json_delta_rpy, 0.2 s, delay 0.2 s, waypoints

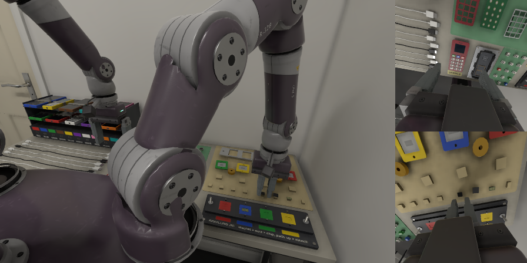R 335 -392 33, 0 1 -100, -6 -100 -1, 18. L 332 92 143, 0 0 -100, 0 -100 0, 94. Base. Camera -128 -286 438, 88 19 -44, 22 -98 1

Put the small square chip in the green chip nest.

{"right": {"position": {"x": 0.2, "y": -0.2, "z": -3.0}, "rotation": {"roll": -0.1, "pitch": -0.1, "yaw": 0.0}}, "left": {"position": {"x": -0.3, "y": 0.1, "z": 0.6}, "rotation": {"roll": 0.0, "pitch": -0.1, "yaw": 0.0}}, "base": {"forward": 0.7, "left": 0.8, "turn_left": 0.0}}
